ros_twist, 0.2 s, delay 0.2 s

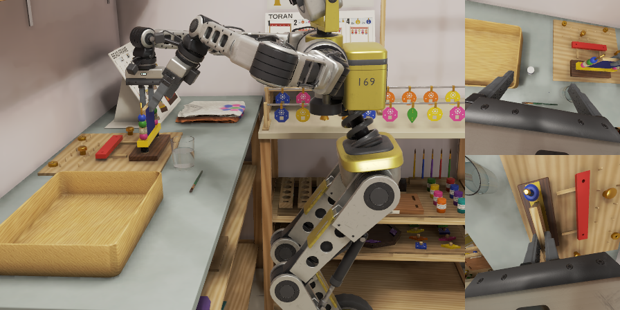R 561 -55 145, 2 -1 -100, 100 -2 2, 11. L 463 227 236, 58 -11 -81, -18 -98 0, 110. Base. Camera 174 1798 591, 7 -95 -31, -100 -6 -4

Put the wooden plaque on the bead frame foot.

right_twist: {linear: {x: 0.001, y: -0.001, z: -0.005}, angular: {x: 0.00, y: 0.00, z: 0.00}}
right_gripper: {position: 0.000}
left_twist: {linear: {x: 0.000, y: 0.000, z: 0.000}, angular: {x: 0.00, y: 0.00, z: 0.00}}
left_gripper: {position: 0.110}
cmd_vel: {linear: {x: 0.000, y: 0.000}, angular: {z: 0.00}}
